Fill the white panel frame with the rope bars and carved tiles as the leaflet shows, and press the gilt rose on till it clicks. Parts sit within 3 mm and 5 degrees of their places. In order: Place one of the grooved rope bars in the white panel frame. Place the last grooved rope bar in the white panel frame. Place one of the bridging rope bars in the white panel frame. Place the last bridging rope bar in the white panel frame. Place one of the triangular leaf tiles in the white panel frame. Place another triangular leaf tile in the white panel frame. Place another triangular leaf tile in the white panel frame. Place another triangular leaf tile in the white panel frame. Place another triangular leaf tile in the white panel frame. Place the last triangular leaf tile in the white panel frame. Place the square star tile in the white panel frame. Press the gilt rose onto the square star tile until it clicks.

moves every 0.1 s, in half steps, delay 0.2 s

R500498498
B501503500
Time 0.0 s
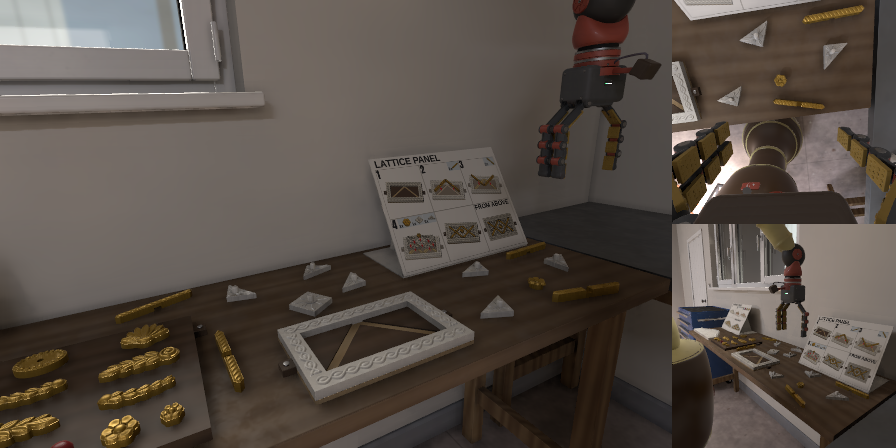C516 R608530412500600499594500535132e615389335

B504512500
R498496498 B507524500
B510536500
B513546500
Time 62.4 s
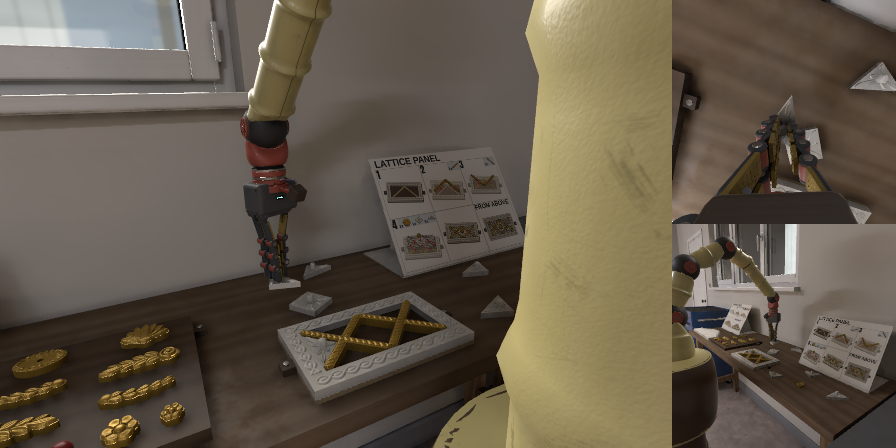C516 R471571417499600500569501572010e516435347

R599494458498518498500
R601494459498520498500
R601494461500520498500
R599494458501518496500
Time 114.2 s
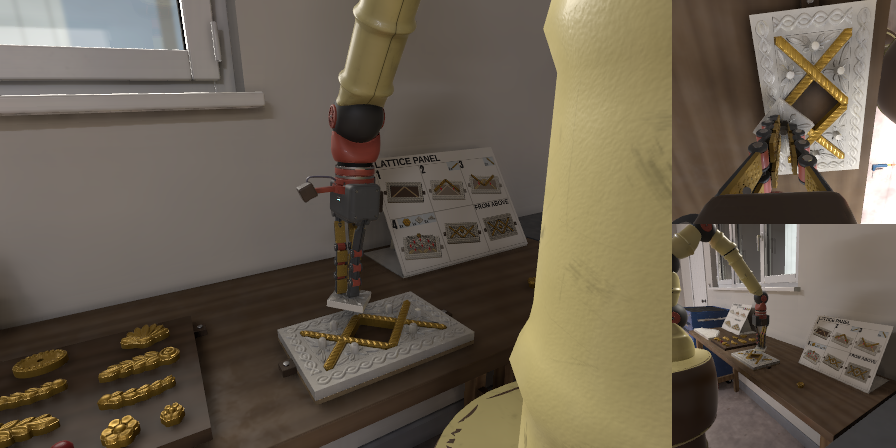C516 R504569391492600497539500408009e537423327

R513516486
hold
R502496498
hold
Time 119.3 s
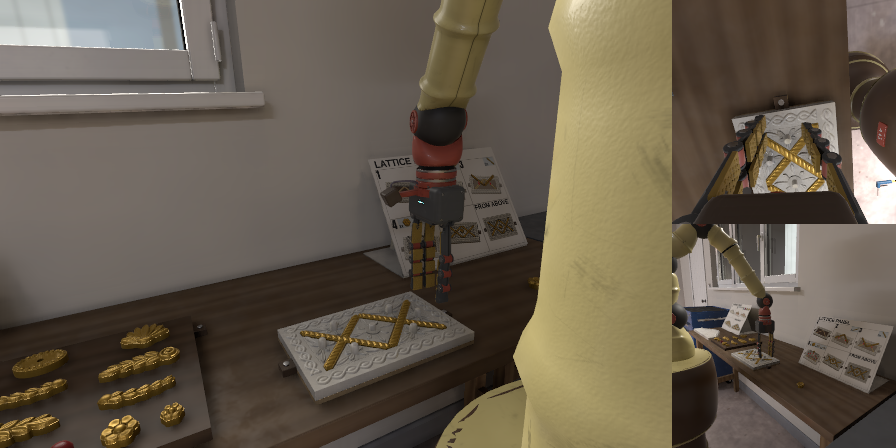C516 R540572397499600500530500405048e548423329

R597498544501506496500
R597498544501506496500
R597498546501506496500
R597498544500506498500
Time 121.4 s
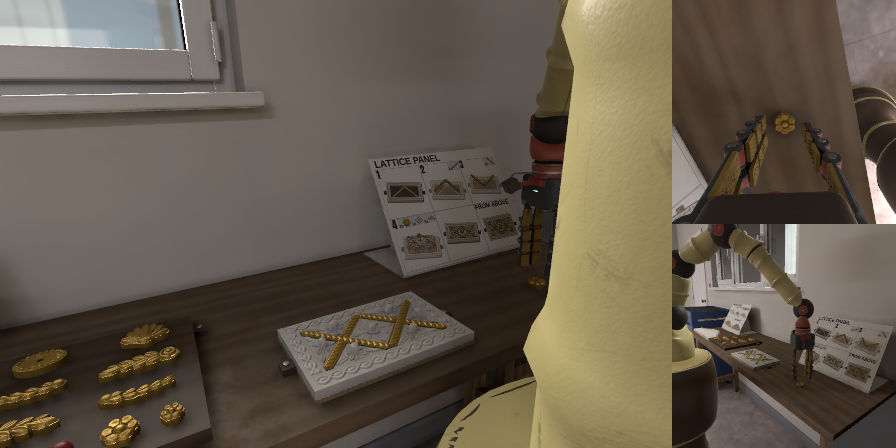C516 R601577426500600500518500402048e574436352

R499514496
R497526497
R498532498
R498530498
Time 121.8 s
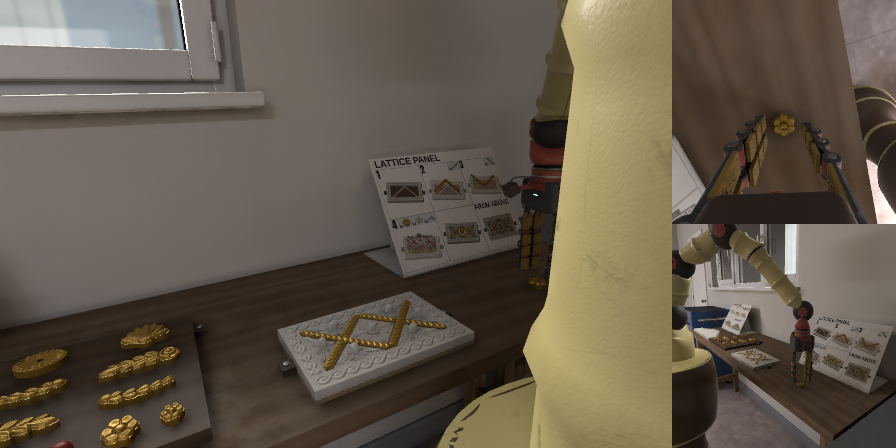C516 R601580425500600500518500402048e575438354

R498518498
R498506498
hold
hold
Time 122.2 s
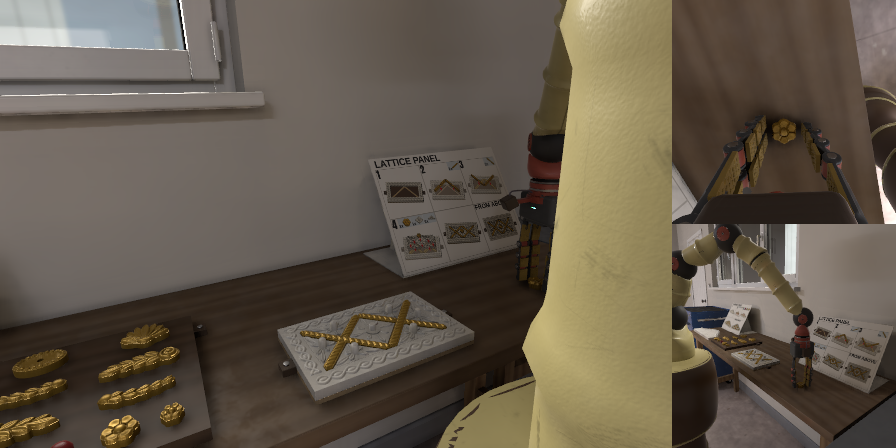C516 R601585425500600500518500402048e576440356

hold
hold
R498496498500500500472
hold
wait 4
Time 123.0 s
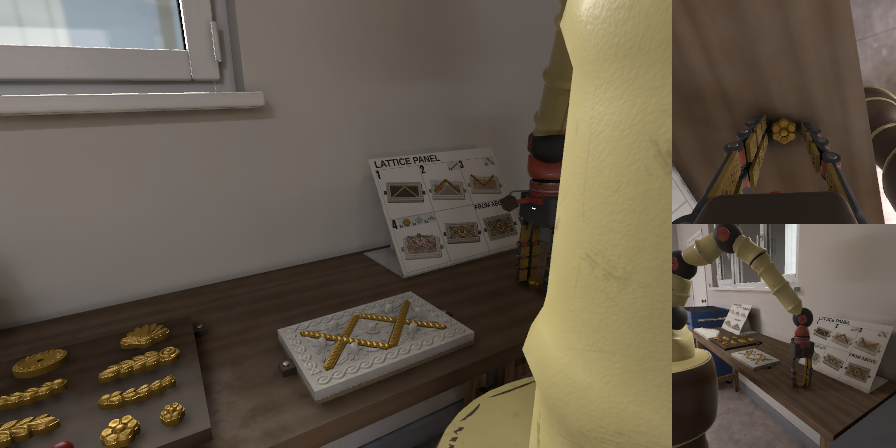C516 R601585425500600500518500402046e576440356

hold
hold
R500488498
R500470498
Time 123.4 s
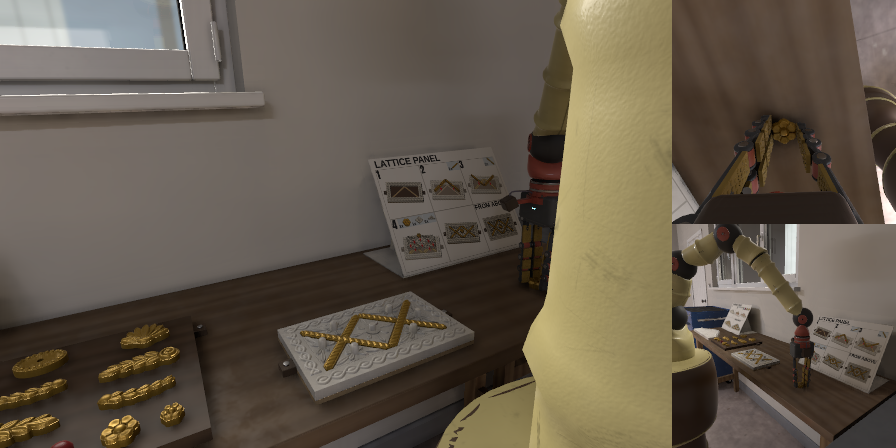C516 R601585425500600500518500402032e576440356

R489450494500498500500
R469436483
R445442472500496500500
R421460460500494500500
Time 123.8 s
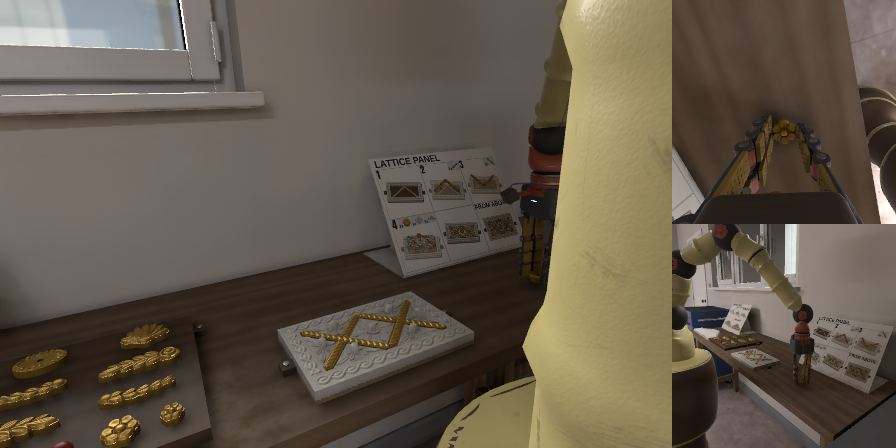C516 R600578425500600500519500402032e573435351

R406480453498492500500
R402492452500492502500
R404496452500492502500
R404498452500490502500
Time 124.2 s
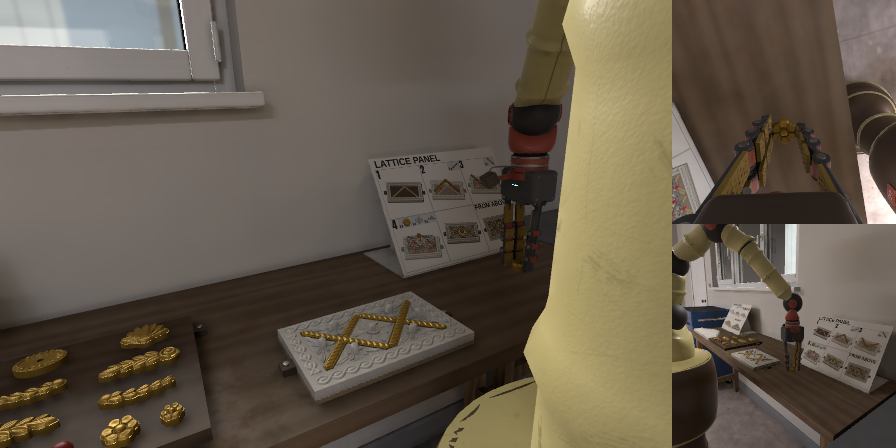C516 R583571417501600500523500403032e563428342

R402498452500490502500
R402498452498492502500
R402498452500492502500
R402498452500492502500
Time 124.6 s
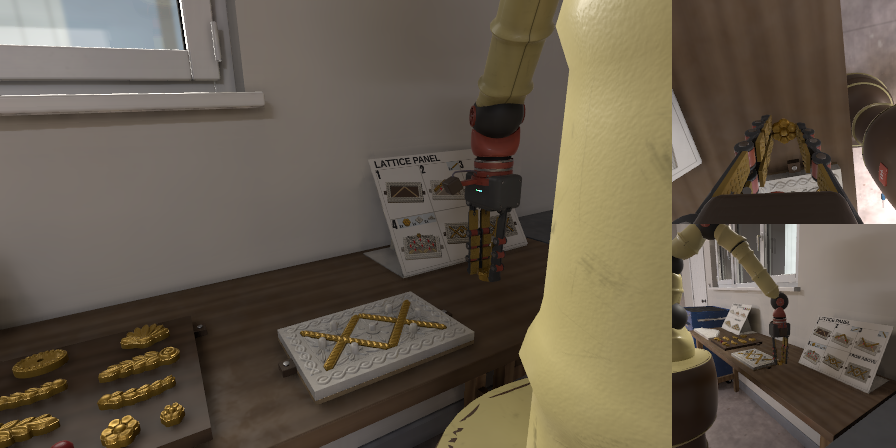C516 R565571408501600501529500404032e556425336

R402500450499492504500
R404498452499490504500
R404498452500490502500
R402498452498492502500
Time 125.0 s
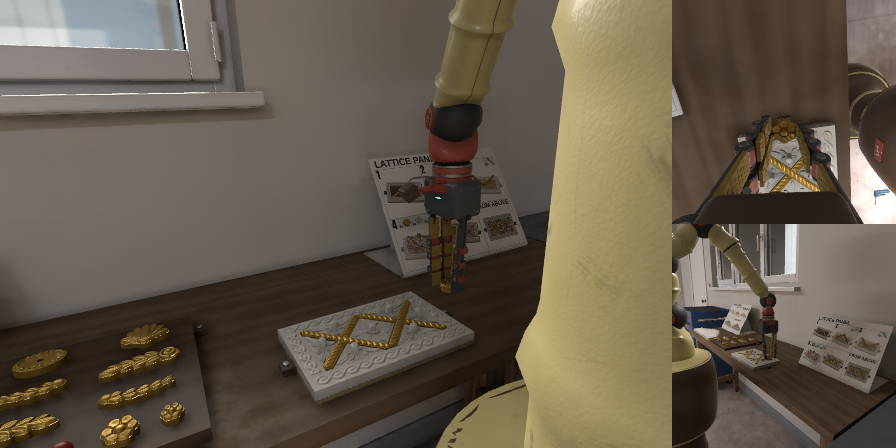C516 R544571398501600501534500406032e549422329

R404500452497492503500
R405504455499492504500
R422510463
R447516472500498502500
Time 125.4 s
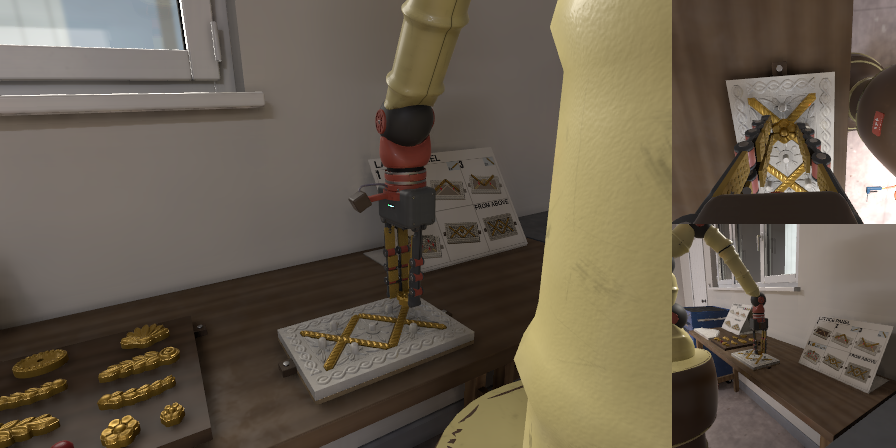C516 R520572387501600500541500409032e540421323

R473516484
hold
R500500500
R502496500500500502500
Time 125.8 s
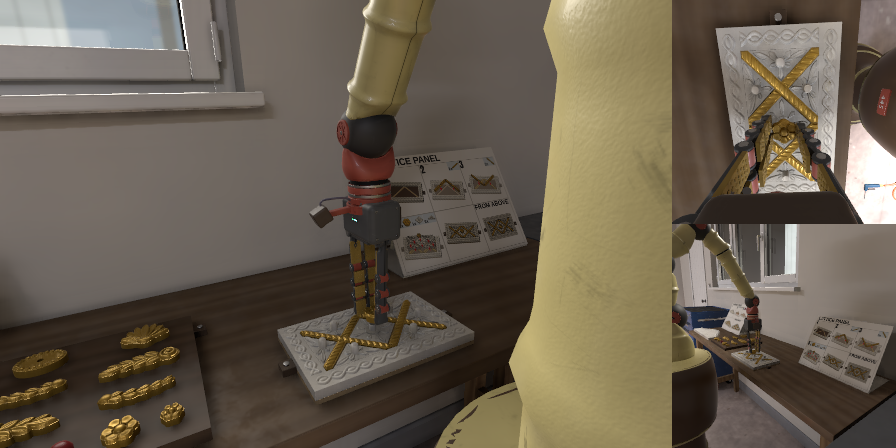C516 R510575382501600501543500410032e537422323

hold
hold
R502500500
R500504500
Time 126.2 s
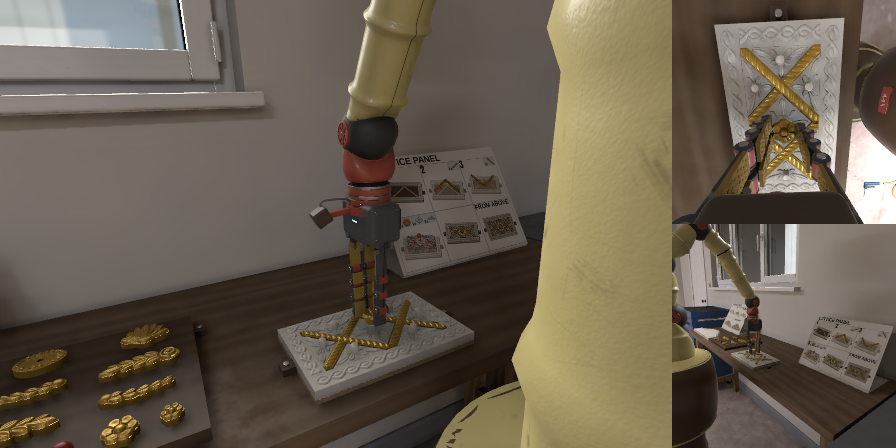C516 R510575382500600500543500410032e537422323

R500506500
R502504500
R502504498
R502506498
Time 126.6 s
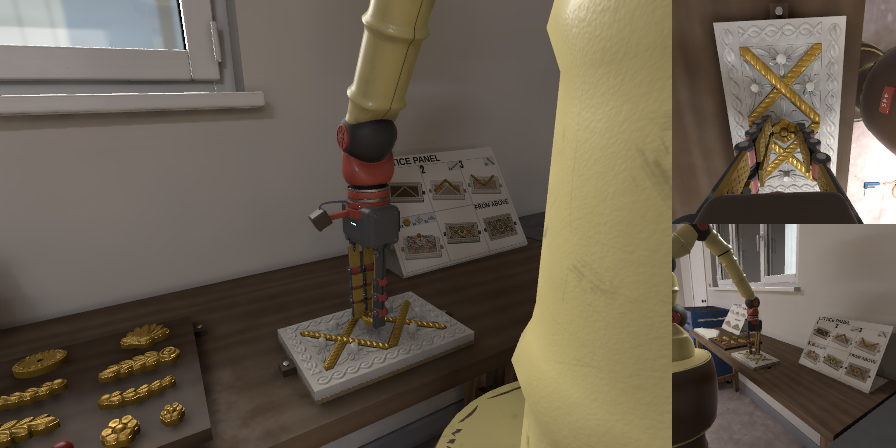C516 R510576382500600500543500410032e536423325

hold
hold
hold
hold
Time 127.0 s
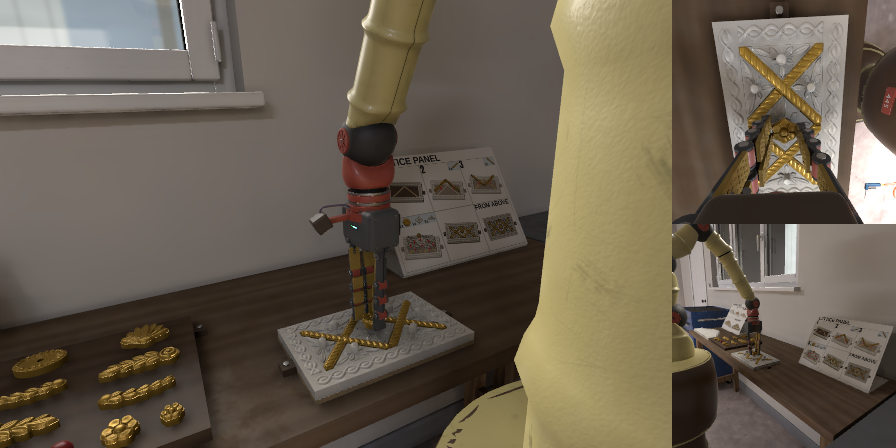C516 R510577382500600500543500410032e536423325

R502502498
R502506498
R502506498
R502506500
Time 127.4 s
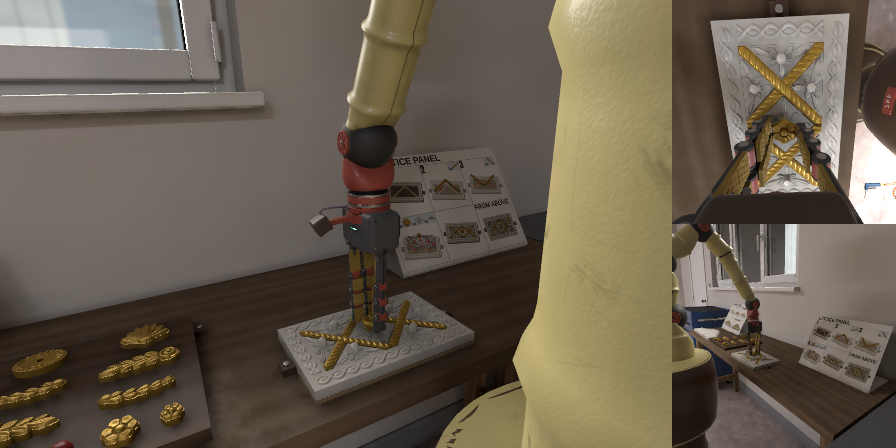C516 R510578382500600500543500410032e536424326

R502504498
R502506498
hold
hold
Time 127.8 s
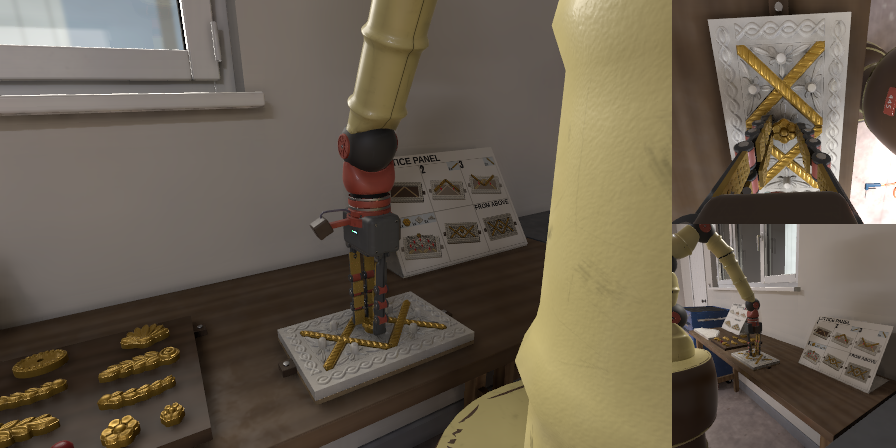C516 R510579382500600500543500410032e535424327

R502498500
hold
hold
hold
R502496498
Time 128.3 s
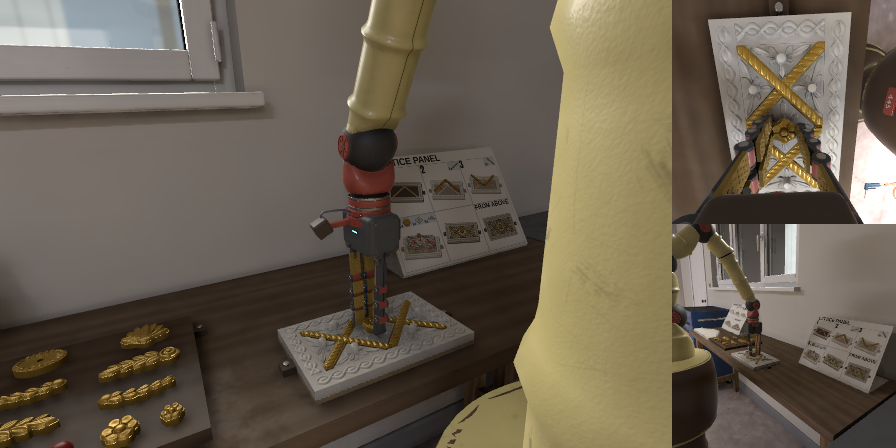C516 R510579382500600500543500410032e535424327

hold
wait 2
R502498498500500500514
hold
hold
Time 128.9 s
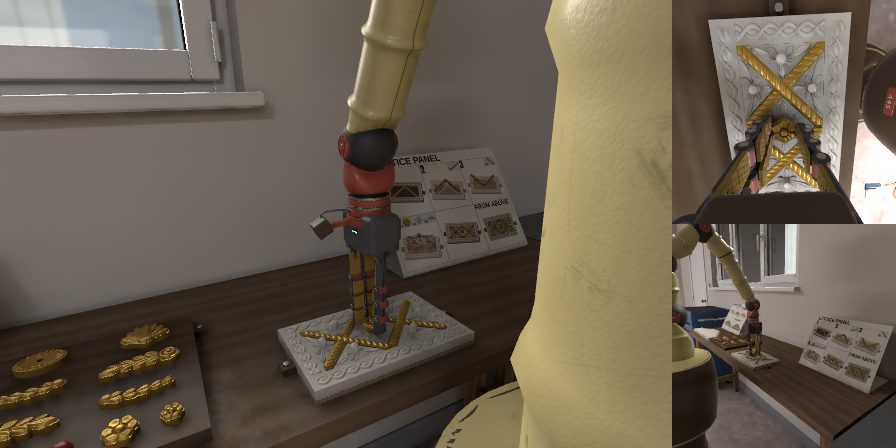C516 R510579382500600500543500410032e535424327

hold
hold
hold
R502492498
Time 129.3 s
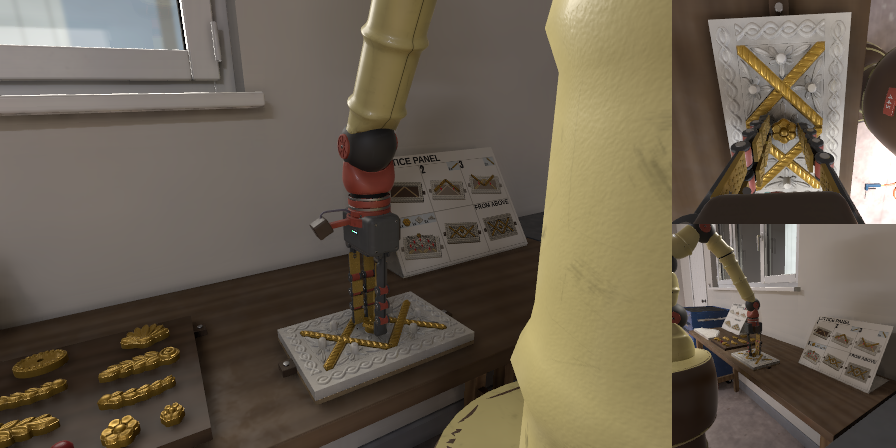C516 R510579382500600500543500410041e535424327

R502480498
R500462498
R500430498
R502404498
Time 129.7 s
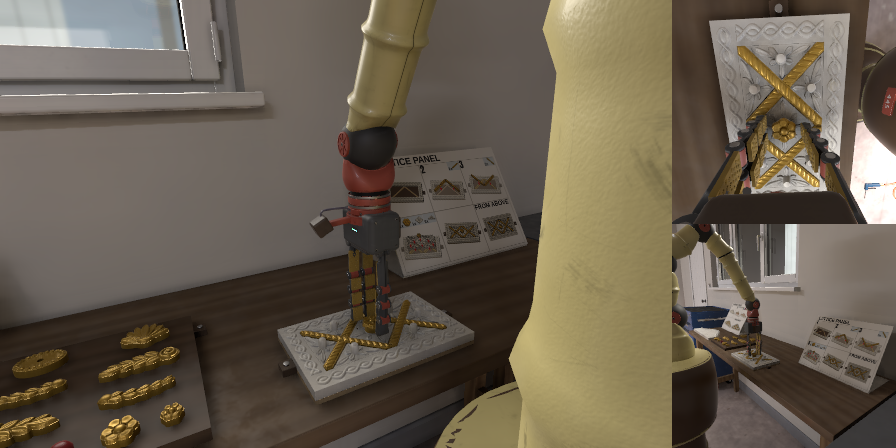C516 R510578382500600500543500410046e536423325

R502392498
R502398498
R502420500
R502446500
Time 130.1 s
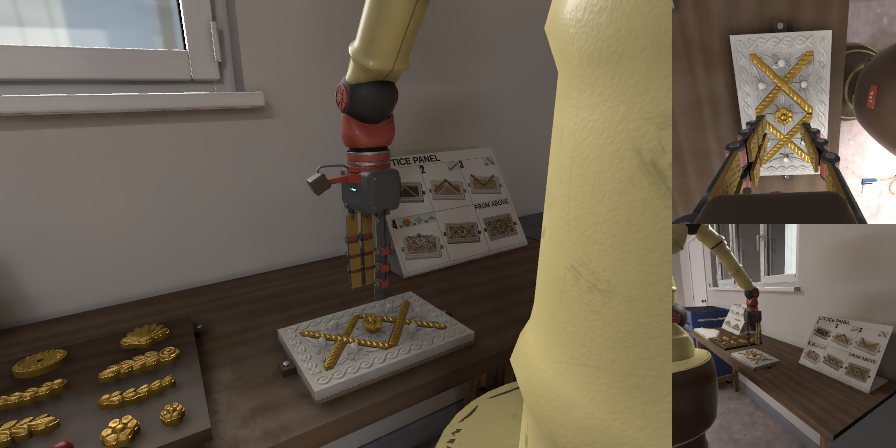C516 R510560382500600501543501410046e541417313

R502472500
hold
hold
hold
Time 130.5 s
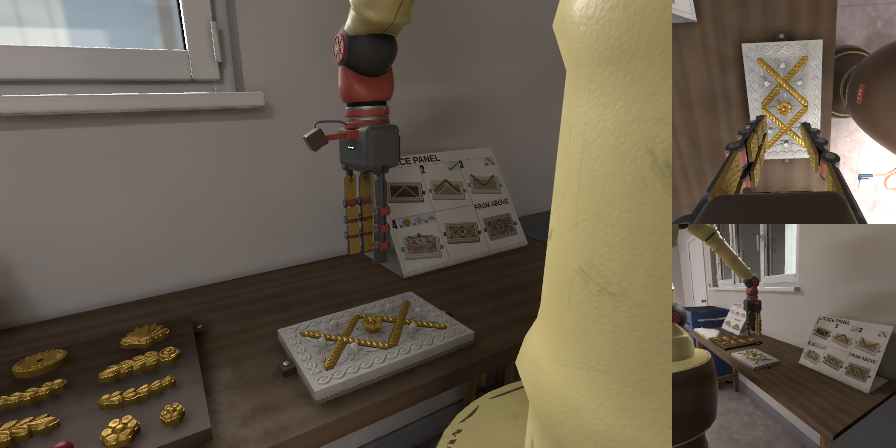C516 R510548383500600501543500410046e544414306

hold
R504496499
R506496499
hold
hold
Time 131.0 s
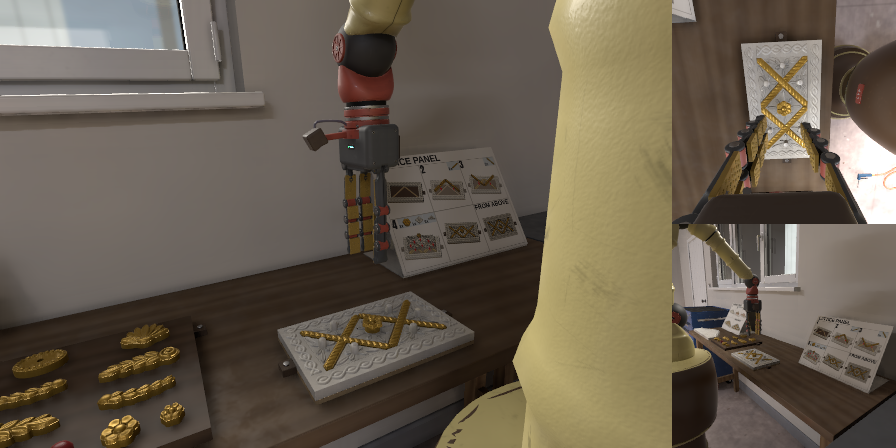C516 R510548382500600500543500410046e544414307

hold
hold
hold
hold
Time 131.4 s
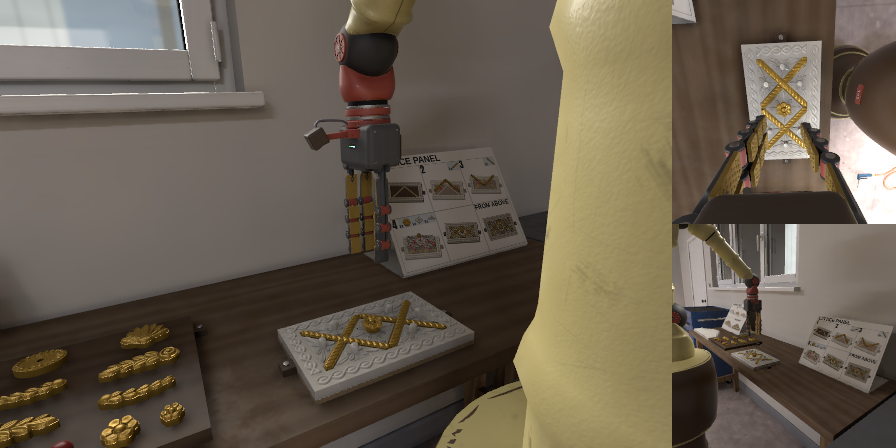C516 R510548383500600500543500410046e544414306

hold
hold
hold
hold
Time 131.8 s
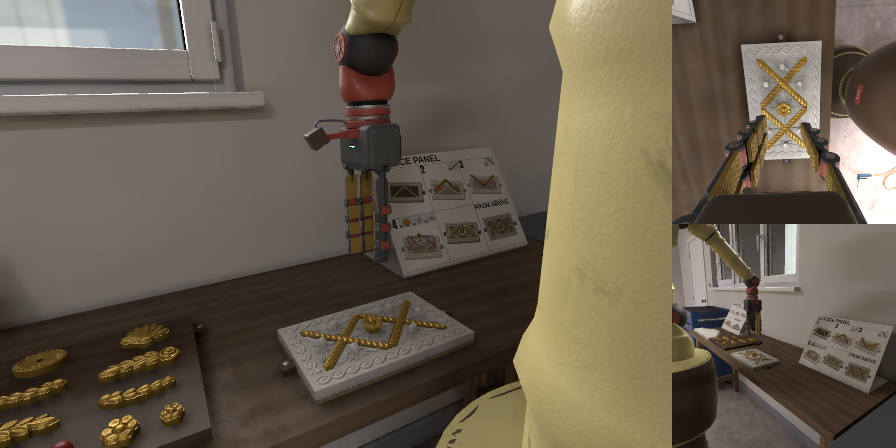C516 R510548383500600500543500410046e544414306

done
